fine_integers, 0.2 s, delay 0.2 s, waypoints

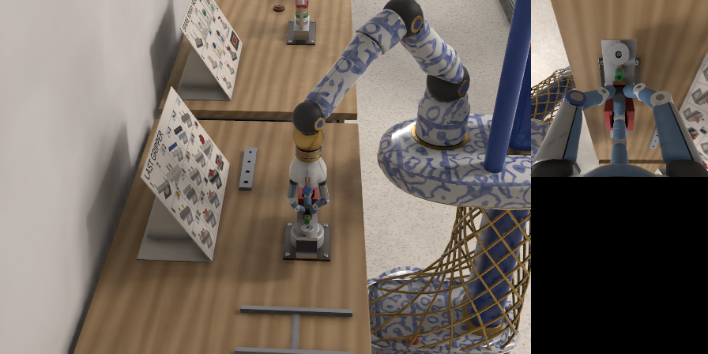R 422 367 1008, 0 1 -100, 86 -50 -1, 13, tips 0 -15 146, 13 7 146, -12 7 146. Base. Camera 408 1770 2142, 7 -80 -60, -100 -7 -2
42221,36724,100835,-27159,-15623,12,1335,0,-1509,14609,1293,727,14578,-1225,697,14577,0,0,0

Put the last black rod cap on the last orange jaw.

42223,36739,100606,-27246,-15682,-95,1826,0,-1613,14611,1503,890,14564,-1461,853,14550,-23,-19,0
